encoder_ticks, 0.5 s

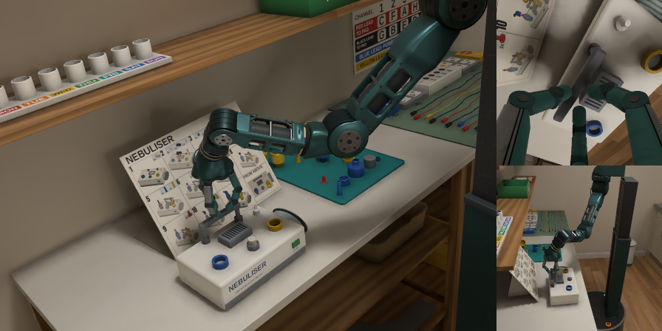R joints -64 36 74 -31 -85 -132, 362 453 151, 0 0 -100, -98 -20 0, 24, tips 0 -20 152, 18 10 152, -18 10 152. Torso joints 762. Base. Camera -641 886 827, 78 -41 -47, -52 -84 -13
1319,2462,2894,1699,1086,548,24,0,-20,152,18,10,152,-18,10,152,762,0,0,2048

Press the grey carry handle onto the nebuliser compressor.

1321,2463,2868,1699,1107,559,8,0,-11,152,11,7,152,-11,6,152,762,0,0,2048
